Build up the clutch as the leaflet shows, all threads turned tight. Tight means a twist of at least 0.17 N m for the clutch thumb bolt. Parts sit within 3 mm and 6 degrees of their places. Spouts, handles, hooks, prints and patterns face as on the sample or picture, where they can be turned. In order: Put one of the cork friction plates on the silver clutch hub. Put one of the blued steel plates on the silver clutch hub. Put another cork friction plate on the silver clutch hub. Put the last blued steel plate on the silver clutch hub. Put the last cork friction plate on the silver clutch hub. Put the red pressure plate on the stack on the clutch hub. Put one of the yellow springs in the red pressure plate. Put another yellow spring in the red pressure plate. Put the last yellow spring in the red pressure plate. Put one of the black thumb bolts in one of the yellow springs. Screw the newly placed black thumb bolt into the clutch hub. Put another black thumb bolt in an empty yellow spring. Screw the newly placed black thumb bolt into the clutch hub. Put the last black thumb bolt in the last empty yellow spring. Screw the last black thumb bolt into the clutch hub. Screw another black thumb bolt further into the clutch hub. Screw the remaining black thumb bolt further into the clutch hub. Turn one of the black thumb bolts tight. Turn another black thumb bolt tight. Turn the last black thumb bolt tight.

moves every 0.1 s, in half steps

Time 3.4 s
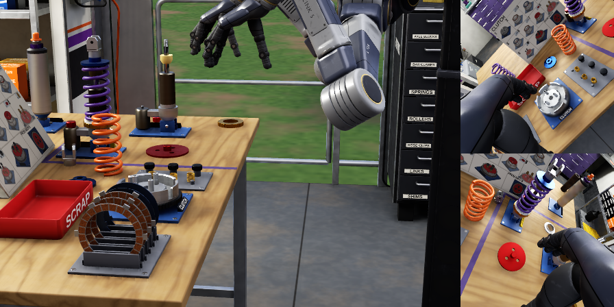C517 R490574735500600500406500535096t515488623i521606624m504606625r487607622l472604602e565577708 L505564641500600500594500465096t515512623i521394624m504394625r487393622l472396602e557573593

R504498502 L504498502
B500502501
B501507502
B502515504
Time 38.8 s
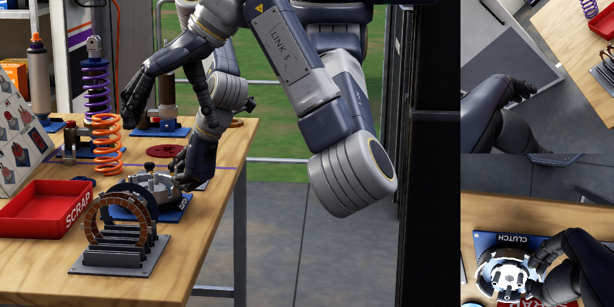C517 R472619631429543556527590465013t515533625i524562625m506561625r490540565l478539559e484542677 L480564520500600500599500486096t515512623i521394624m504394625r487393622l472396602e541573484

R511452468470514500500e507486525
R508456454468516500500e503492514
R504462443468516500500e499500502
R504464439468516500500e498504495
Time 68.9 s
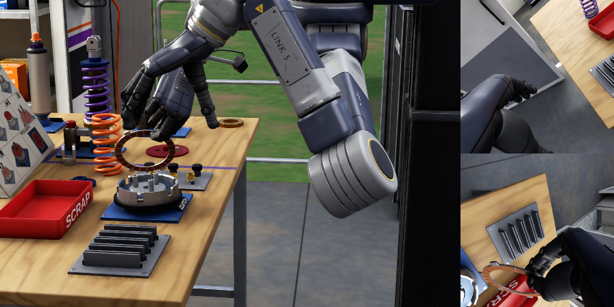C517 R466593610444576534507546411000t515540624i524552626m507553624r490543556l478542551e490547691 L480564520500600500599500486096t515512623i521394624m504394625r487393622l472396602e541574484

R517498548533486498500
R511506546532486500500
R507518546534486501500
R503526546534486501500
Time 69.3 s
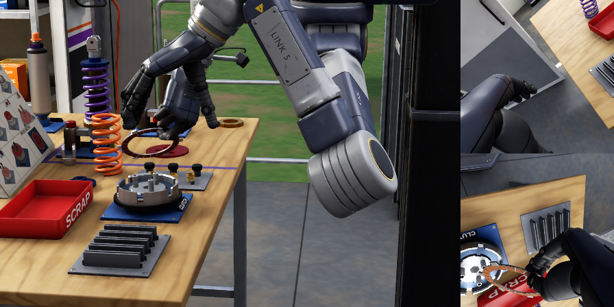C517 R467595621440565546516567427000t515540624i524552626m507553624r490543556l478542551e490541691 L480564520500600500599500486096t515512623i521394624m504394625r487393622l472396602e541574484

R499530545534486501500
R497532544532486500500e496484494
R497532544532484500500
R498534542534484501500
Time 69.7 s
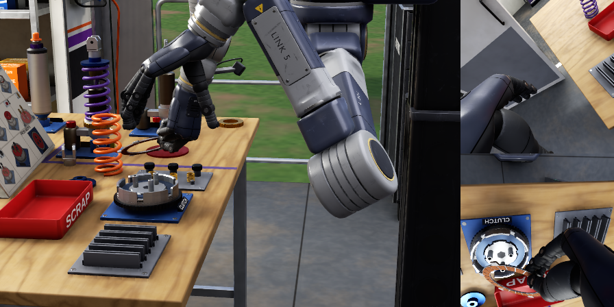C517 R466602631433552554523583449000t515540624i524552626m507553624r490543556l478542551e489538690 L480564520500600500599500486096t515512623i521394624m504394625r487393622l472396602e541574484

R498536536534486501500
R499540530532486500500
R500542522528486501500
R500542515523490501500
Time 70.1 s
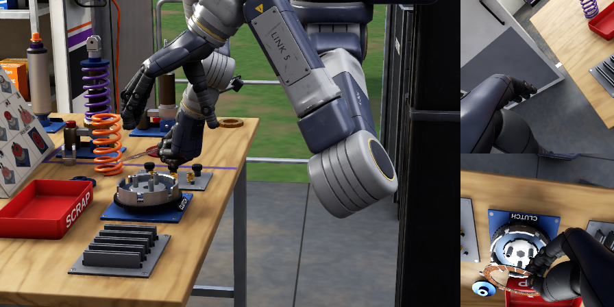C517 R465610636427538557526592472000t515540624i524552626m507553624r490543556l478542551e486539684 L480564520500600500599500486096t515512623i521394624m504394625r487393622l472396602e541574484

R502538512517492501500
R501532507511494500500
R503522503
R502514501e498502495
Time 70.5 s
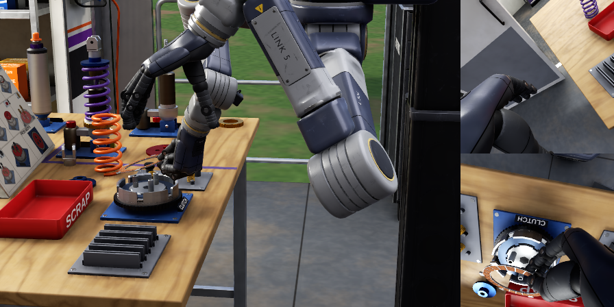C517 R465617637425534557527594480000t515540624i524552626m507553624r490543556l478542551e485543680 L480564520500600500599500486096t515512623i521394624m504394625r487393622l472396602e541574484

hold
hold
hold
R504500502497502501500
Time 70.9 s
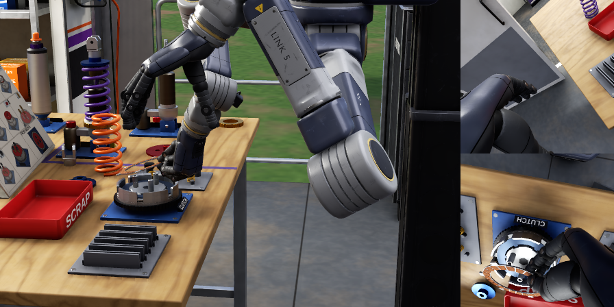C517 R465617637425534557527594479000t515540624i524552626m507553624r490543556l478542551e485542679 L480564520500600500599500486096t515512623i521394624m504394625r487393622l472396602e541574484

R502504501493502501500
R502508501491500501500
R502510501488500502500
R502512501488502502500
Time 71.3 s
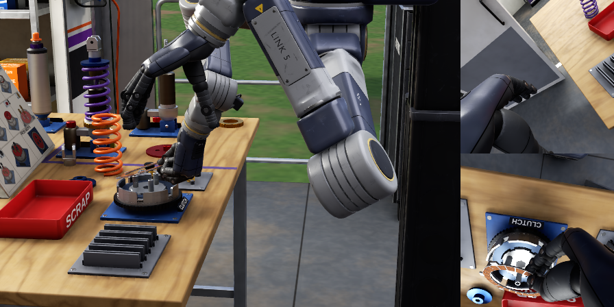C517 R465619637426538555526592472000t515540624i524552626m507553624r490543556l478542551e486544682 L480564520500600500599500486096t515512623i521394624m504394625r487393622l472396602e541574484

R502516501491502501500
R502516501496500500500
R502514501
R504510502
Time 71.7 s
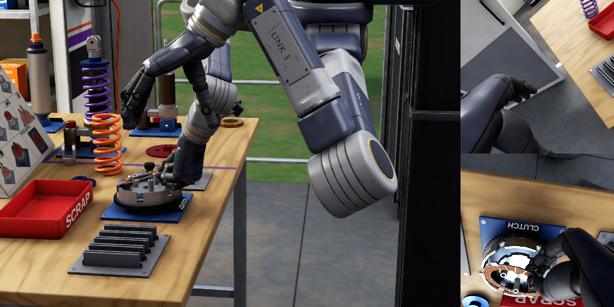C517 R465623637426539555526592469000t515540624i524552626m507553624r490543556l478542551e486546683 L480564520500600500599500486096t515512623i521394624m504394625r487393622l472396602e541574484

R504506502t503517493i497490496m499494497
R501502503t501506498i499497499m500498499
Rt500499500i500501500m500501500
Rt500498500i500502500m500502500
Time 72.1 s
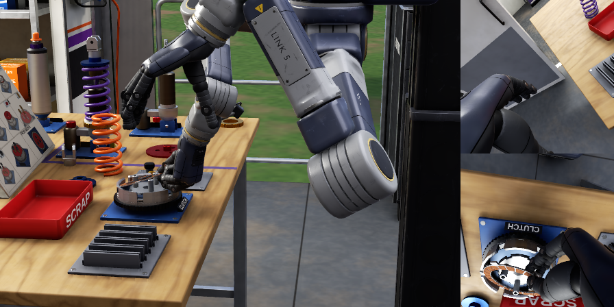C517 R465623637426539555526592469001t514538624i524553626m507555625r490543556l478542551e486546683 L480564520500600500599500486096t515512623i521394624m504394625r487393622l472396602e541574484

R502500501t500497500i500503500m500503500
Rt500497500i500504500m500504500
hold
Rt500499500m500501500
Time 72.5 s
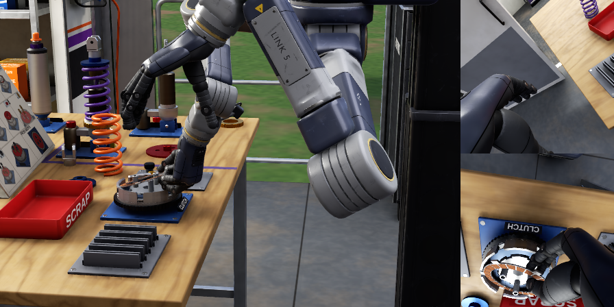C517 R465624637426539555526592469007t514535624i524557626m507558624r490543556l478542551e486547683 L480564520500600500599500486096t515512623i521394624m504394625r487393622l472396602e541574484

hold
R502498501
R502496501
hold
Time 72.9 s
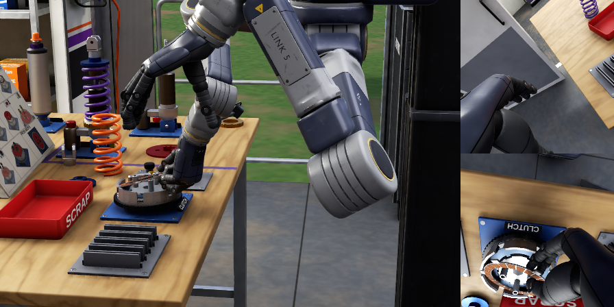C517 R465623637426539555526592469007t514535624i524557626m507558625r490543556l478542551e486546683 L480564520500600500599500486096t515512623i521394624m504394625r487393622l472396602e541574484

R504496502
R504496500
R508498497
R511502494
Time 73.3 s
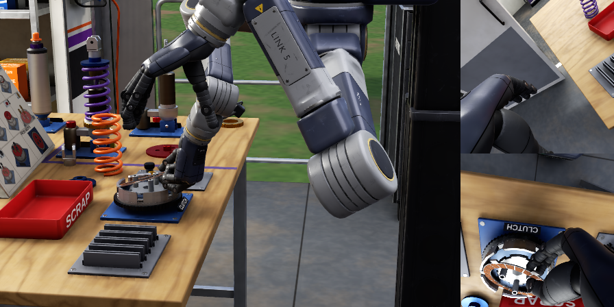C517 R466623636426539555526592469007t514535624i524557626m507558625r490543556l478542551e486546683 L480564520500600500599500486096t515512623i521394624m504394625r487393622l472396602e541574484

R514506493
R516508492
R520508489m500499500
R521506487
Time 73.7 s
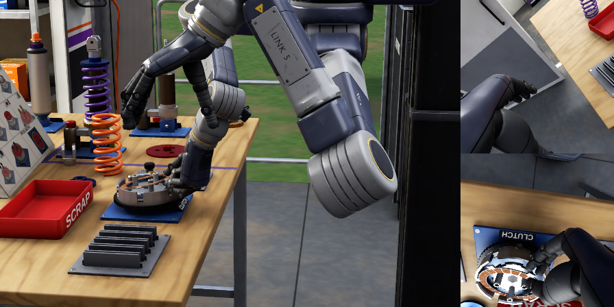C517 R469625634426539555526592469007t514535624i524557626m507558625r490543556l478542551e485549680 L480564520500600500599500486096t515512623i521394624m504394625r487393622l472396602e541574484

R518504488
R515502491i500503500r500499502l500499501
R511502494i500502499m500501500r500497503l501497503
Rt501500500r500498506l500499504
